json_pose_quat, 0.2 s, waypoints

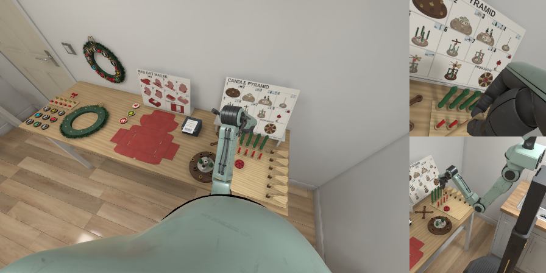R 626 4 298, 2 0 -100, 86 -51 2, 0, tips 19 46 148, 21 70 150, 8 54 75, -13 51 68. Base. Camera 100 23 936, 57 18 -80, 30 -95 0
{"arm": {"position": [0.626, 0.004, 0.298], "rotation": [0.006, 0.869, 0.495, 0.006], "gripper": 0.000, "thumb": [0.019, 0.046, 0.148], "index": [0.021, 0.070, 0.150], "middle": [0.008, 0.054, 0.075], "ring": [-0.013, 0.051, 0.068]}, "base": [0.000, 0.000, 0.000]}

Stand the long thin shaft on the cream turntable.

{"arm": {"position": [0.599, 0.049, 0.292], "rotation": [0.001, 0.842, 0.540, 0.005], "thumb": [0.020, 0.059, 0.144], "index": [0.023, 0.058, 0.145], "middle": [0.008, 0.054, 0.076]}}
